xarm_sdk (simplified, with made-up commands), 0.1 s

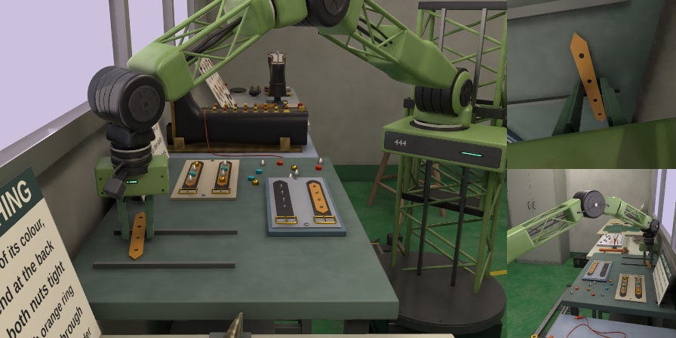R 1114 -130 806, -6 -8 -100, 72 -69 1, 30. Base. Camera 1618 528 1181, -74 -60 -30, -63 78 0
arm.set_servo_cartesian([1114.0, -129.6, 806.5, 179.7, 5.7, 46.4])
arm.set_gripper_position(243)
base.move(0.0, 0.0, 0.0)

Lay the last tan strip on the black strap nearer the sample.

arm.set_servo_cartesian([1114.0, -129.6, 804.1, 179.7, 5.7, 46.5])
base.move(0.2, 0.1, 0.0)
